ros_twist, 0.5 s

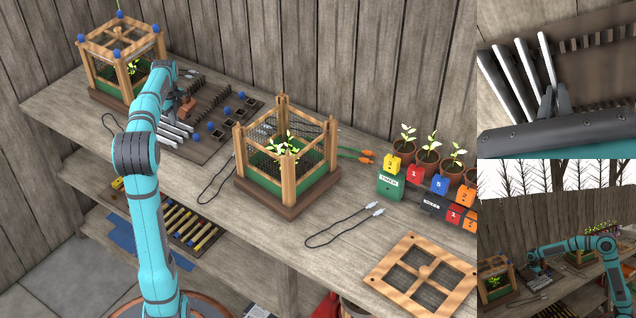R 580 439 883, 0 0 -100, 100 10 0, 7. Base. Camera -481 -971 2298, 51 52 -69, 66 -75 -9

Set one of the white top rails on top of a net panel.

twist: {linear: {x: 0.001, y: -0.004, z: 0.085}, angular: {x: 0.00, y: 0.00, z: 0.01}}
gripper: {position: 0.000}
cmd_vel: {linear: {x: 0.000, y: 0.000}, angular: {z: 0.000}}
